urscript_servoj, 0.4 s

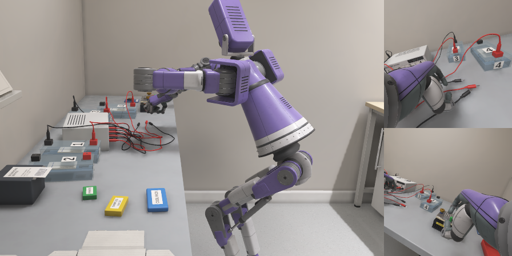R joints 89 61 -41 79 125 -60 -40, 600 -263 152, 11 55 -83, 66 58 48, 10, tips 17 29 107, 18 65 108, 7 44 74, -10 40 66. L joints 125 40 -101 135 44 -105 147, 484 117 66, 30 -18 -94, -66 -75 -7, 10, tips 17 -29 106, 17 -65 108, 6 -44 74, -10 -40 66. Torso joints 315. Base. Camera -608 1590 518, 49 -83 -27, -85 -52 4
servoj([1.5487, 1.0568, -0.7094, 1.3722, 2.1776, -1.0541, -0.7021]) # right
rq_move(229) # right
set_thumb([0.017, 0.029, 0.107]) # right
set_index([0.018, 0.065, 0.108]) # right
set_middle([0.007, 0.044, 0.074]) # right
set_ring([-0.010, 0.040, 0.066]) # right
servoj([2.1770, 0.6909, -1.7621, 2.3485, 0.7698, -1.8381, 2.5714]) # left
rq_move(227) # left
set_thumb([0.017, -0.029, 0.106]) # left
set_index([0.017, -0.065, 0.108]) # left
set_middle([0.006, -0.044, 0.074]) # left
set_ring([-0.010, -0.040, 0.066]) # left
set_torso([0.315])
set_base([0.000, 0.000, 0.0000])

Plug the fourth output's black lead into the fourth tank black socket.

servoj([1.5495, 1.0577, -0.7092, 1.3739, 2.1774, -1.0541, -0.7006]) # right
set_index([0.018, 0.064, 0.108]) # right
servoj([2.0882, 0.6868, -1.7670, 2.3241, 0.6968, -1.8053, 2.6720]) # left
rq_move(226) # left
set_index([0.018, -0.065, 0.108]) # left
